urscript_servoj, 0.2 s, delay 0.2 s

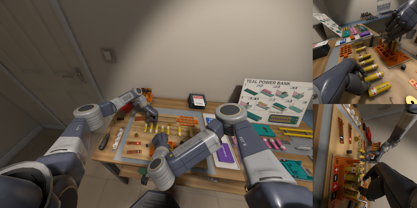R joints -1 78 -115 117 21 -106 68, 376 -7 926, 47 -48 -74, 74 67 3, 10, tips 14 29 124, 15 63 126, 7 45 63, -10 43 56, -22 42 51. L joints 18 73 -90 33 123 -87 -72, 522 94 870, -42 -2 -91, 0 100 -2, 5, tips 15 -33 124, 16 -62 125, 6 -44 73, -10 -40 65, -21 -39 59. Torso joints 594. Base. Camera 116 11 1459, 72 9 -69, 13 -99 0
servoj([-0.0163, 1.3693, -2.0092, 2.0448, 0.3751, -1.8416, 1.1887]) # right
rq_move(229) # right
set_thumb([0.014, 0.029, 0.124]) # right
set_index([0.015, 0.063, 0.126]) # right
set_middle([0.007, 0.045, 0.063]) # right
set_ring([-0.010, 0.043, 0.056]) # right
set_little([-0.022, 0.042, 0.051]) # right
servoj([0.3055, 1.2661, -1.5721, 0.5837, 2.1551, -1.5237, -1.2500]) # left
rq_move(242) # left
set_thumb([0.015, -0.033, 0.124]) # left
set_index([0.016, -0.062, 0.125]) # left
set_middle([0.006, -0.044, 0.073]) # left
set_ring([-0.010, -0.040, 0.065]) # left
set_little([-0.021, -0.039, 0.059]) # left
set_torso([0.594])
set_base([0.000, 0.000, 0.0000])

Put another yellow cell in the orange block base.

servoj([0.0745, 1.4757, -1.8837, 2.1292, 0.4877, -1.7970, 1.0974]) # right
rq_move(226) # right
set_thumb([0.015, 0.029, 0.124]) # right
set_index([0.015, 0.065, 0.126]) # right
set_middle([0.007, 0.043, 0.068]) # right
set_ring([-0.010, 0.041, 0.062]) # right
set_little([-0.021, 0.040, 0.055]) # right
servoj([0.3613, 1.3074, -1.5575, 0.7006, 2.1508, -1.5262, -1.1676]) # left
rq_move(255) # left
set_thumb([0.016, -0.041, 0.122]) # left
set_index([0.017, -0.053, 0.122]) # left
set_middle([0.006, -0.044, 0.068]) # left
set_ring([-0.010, -0.040, 0.061]) # left
set_little([-0.020, -0.039, 0.055]) # left
set_torso([0.592])
set_base([0.000, 0.000, -0.0002])
